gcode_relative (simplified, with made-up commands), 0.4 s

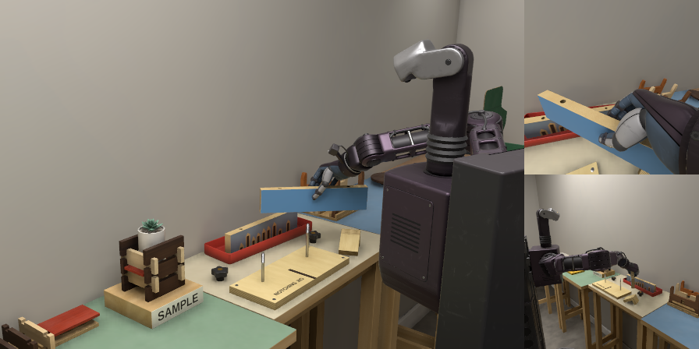R 568 -117 160, 24 50 -83, 94 -35 6, 15, tips 12 21 105, 18 49 105, 3 49 105, -11 47 102, -23 47 91. Base. Camera -636 802 641, 81 -51 -28, -53 -85 1

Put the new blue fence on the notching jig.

G91 G1 X-31.8 Y52.5 Z12.2 A0.2 B-0.5 C16.2 S0.5
M100 (thumb) 1.6 0.1 0.4
M100 (index) -0.5 0.9 0.5
